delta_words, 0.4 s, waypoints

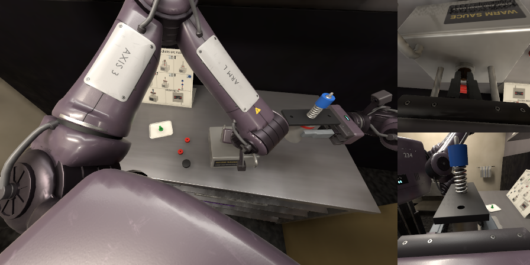R 291 314 255, -100 3 -2, -3 0 100, 48. L 144 478 325, 9 82 57, -99 0 15, 11. Base. Camera 607, 0 81 59, 100 0 0

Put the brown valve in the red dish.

R up 1 tipaway 0 close 18 L up 30 tipaway 0 close 11 B500500500
